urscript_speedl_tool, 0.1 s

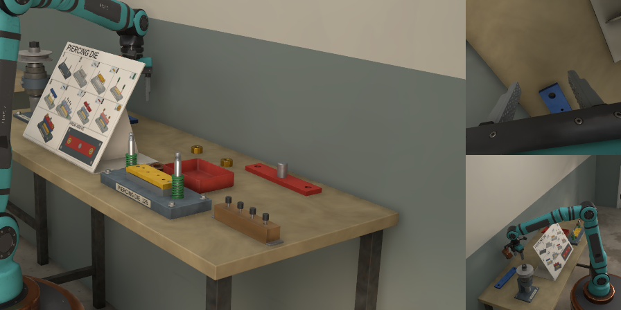R -285 496 2302, 3 100 -9, -95 0 -33, 72. Base. Camera 590, 1 28 96, 100 -3 0

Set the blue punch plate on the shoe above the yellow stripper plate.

speedl(in_tool([-0.246, 0.023, 0.026, 0.00, -0.15, -0.39]), a=5)
rq_move(87)
set_base([0.000, 0.000, 0.00])
